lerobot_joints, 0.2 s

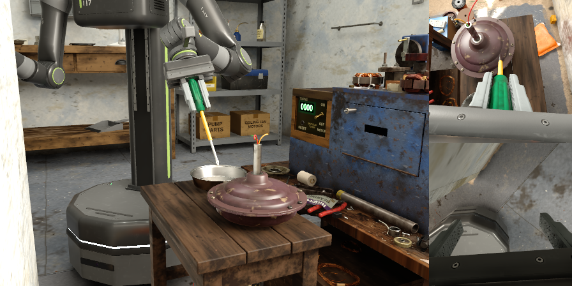R joints 8 2 107 3 -115 3, 424 -234 624, 0 0 -100, 0 -100 0, 110. L joints -7 30 120 -1 -90 -138, 413 456 676, 38 46 -80, 59 -79 -18, 23. Torso joints 571. Camera 1217 816 778, -91 -36 -21, -37 93 0
{"right_j1.pos": 8.1, "right_j2.pos": 2.5, "right_j3.pos": 107.3, "right_j4.pos": 2.9, "right_j5.pos": -115.0, "right_j6.pos": 2.9, "right_grip.pos": 100, "left_j1.pos": -7.4, "left_j2.pos": 30.4, "left_j3.pos": 119.6, "left_j4.pos": -1.0, "left_j5.pos": -89.9, "left_j6.pos": -138.4, "left_grip.pos": 21, "t1.pos": 571.5}

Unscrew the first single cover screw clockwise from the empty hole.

{"right_j1.pos": 8.1, "right_j2.pos": 2.6, "right_j3.pos": 107.3, "right_j4.pos": 3.0, "right_j5.pos": -115.0, "right_j6.pos": 2.9, "right_grip.pos": 100, "left_j1.pos": -2.3, "left_j2.pos": 45.9, "left_j3.pos": 113.9, "left_j4.pos": 27.8, "left_j5.pos": -94.9, "left_j6.pos": -140.3, "left_grip.pos": 0, "t1.pos": 571.5}
